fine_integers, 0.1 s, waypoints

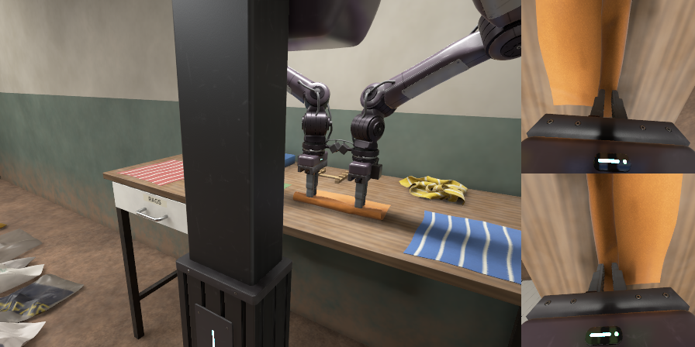R 354 -74 886, 0 0 -100, 100 0 0, 14. L 354 73 886, 0 0 -100, -100 -1 0, 12. Base. Camera -460 -284 1202, 80 53 -28, 56 -83 0
35417,-7405,88568,22202,22179,3,1353,35428,7304,88587,-22264,22103,37,1191,0,0,0

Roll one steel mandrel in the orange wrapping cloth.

36311,-7436,88301,22187,22301,9,1349,36366,7349,88314,-22147,22263,16,1381,53,63,2
